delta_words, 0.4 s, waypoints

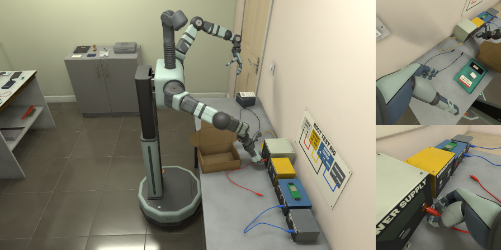R 435 1099 1107, 59 73 34, 15 32 -94, 14, tips 12 21 104, 13 58 105, 5 36 62, -8 34 55. L 304 778 1665, -59 68 -44, -80 -57 20, 81, tips 13 10 103, 18 -89 104, 3 -89 105, -11 -90 102. Base. Camera 1150, 0 60 80, 100 1 0

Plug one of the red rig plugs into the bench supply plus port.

R right 1 down 8 near 1 ccw 1 tipright 1 open 1t500500500i500500500m500500500r500500500 L right 0 B500500500
